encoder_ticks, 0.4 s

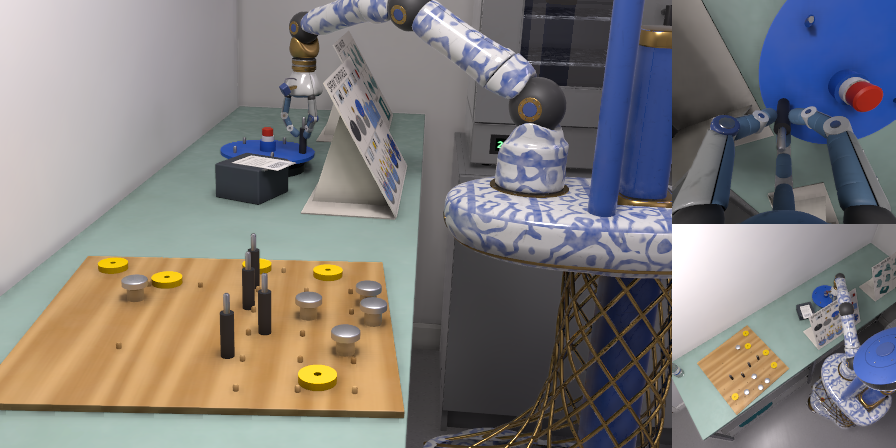R joints 21 53 -19 57 17 72 12, 584 -303 100, 0 1 -100, 64 -77 0, 17, tips 0 -18 146, 14 7 146, -14 7 147. Torso joints 583. Base. Camera 256 1681 530, 11 -94 -32, -99 -13 2
2289,2653,1828,2694,2237,2872,2185,17,0,-18,146,14,7,146,-14,7,147,583,0,0,2048

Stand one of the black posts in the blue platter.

2289,2653,1828,2694,2237,2871,2185,29,0,-22,146,20,10,146,-20,12,147,583,0,0,2048
